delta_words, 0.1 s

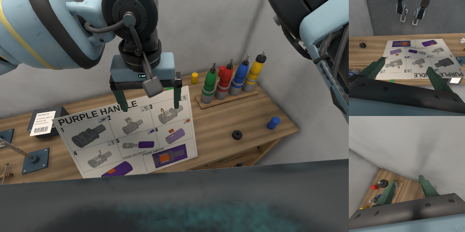R 464 327 538, 39 79 48, 78 0 -63, 62. L -56 303 254, 0 100 0, -100 0 -7, 110. Base. Head -4 54. Camera 658, 0 81 59, 100 0 0

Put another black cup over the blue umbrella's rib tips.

R left 2 up 12 near 2 ccw 3 L left 10 up 9 away 7 tipnear 1 ccw 2 close 40 B500500500
